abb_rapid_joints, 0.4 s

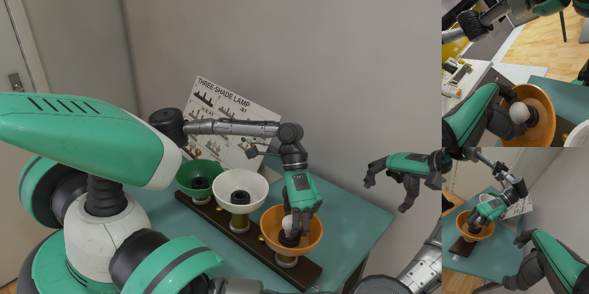R joints 107 57 -72 61 126 -98 -63, 540 -332 273, 2 14 -99, 18 97 15, 70, tips 15 5 124, 23 90 125, 6 89 125, -10 40 66, -21 39 60. L joints 103 0 -82 69 120 -77 -54, 420 -181 162, 1 1 -100, 54 84 2, 42, tips 16 -16 125, 25 -74 125, 7 -73 126, -10 -43 56, -22 -42 51. Torso joints 225. Base. Camera -137 -504 823, 57 59 -57, 71 -70 -1
T_ROB_R: MoveAbsJ [107.5,57.1,-72.1,61.4,126.1,-98.4,-62.9], vmax, fine, tool0;
T_ROB_R: g_MoveTo 69.9;
T_ROB_R: Set_thumb [14.8,4.7,124.2];
T_ROB_R: Set_index [23.5,89.7,124.9];
T_ROB_R: Set_middle [6.0,89.3,125.1];
T_ROB_R: Set_ring [-9.6,39.9,66.0];
T_ROB_R: Set_little [-21.1,38.8,59.7];
T_ROB_L: MoveAbsJ [102.7,-0.1,-82.0,68.8,119.8,-76.9,-54.4], vmax, fine, tool0;
T_ROB_L: g_MoveTo 42.5;
T_ROB_L: Set_thumb [16.2,-15.6,124.7];
T_ROB_L: Set_index [24.6,-73.7,125.3];
T_ROB_L: Set_middle [6.8,-72.5,125.8];
T_ROB_L: Set_ring [-10.0,-43.1,55.7];
T_ROB_L: Set_little [-21.9,-41.5,50.6];
Set_torso [225.0];
Set_base [0.0,0.0,0.0];

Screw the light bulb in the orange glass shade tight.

T_ROB_R: MoveAbsJ [107.7,57.0,-72.1,61.2,126.1,-98.6,-62.9], vmax, fine, tool0;
T_ROB_R: g_MoveTo 69.8;
T_ROB_R: Set_thumb [14.9,4.7,124.3];
T_ROB_R: Set_middle [6.1,89.2,125.1];
T_ROB_R: Set_little [-20.8,38.8,59.7];
T_ROB_L: MoveAbsJ [116.7,10.3,-95.6,93.9,101.4,-50.7,9.8], vmax, fine, tool0;
T_ROB_L: g_MoveTo 60.5;
T_ROB_L: Set_thumb [15.7,-8.6,124.2];
T_ROB_L: Set_index [23.6,-83.7,125.3];
T_ROB_L: Set_middle [6.8,-84.2,124.8];
T_ROB_L: Set_ring [-9.9,-40.3,61.0];
T_ROB_L: Set_little [-21.4,-39.8,56.5];
Set_torso [223.6];
Set_base [0.0,0.1,0.0];
